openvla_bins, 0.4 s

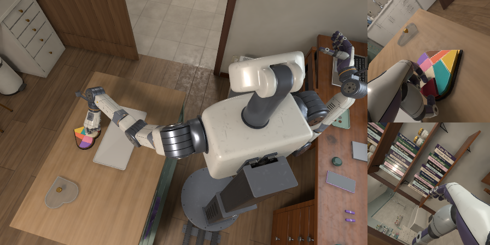R 603 -334 950, -69 -69 24, 73 -63 28, 96, tips 15 -12 123, 21 106 124, 4 106 125, -13 107 122, -28 104 102. L -483 32 1257, 1 45 89, 37 -83 42, 18, tips 17 -24 107, 17 -69 108, 6 -45 63, -10 -43 56, -22 -42 51. Base. Camera 1164, 1 -45 -90

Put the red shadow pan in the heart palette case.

128 128 128 128 128 128 255 128 128 128 128 128 128 128 128 128 128 128 128 128 128 128 126 130 130 128 128 128 8 128 128 128 128 128 128 128 128 128 128 128 128 128 128 128 128 128 128
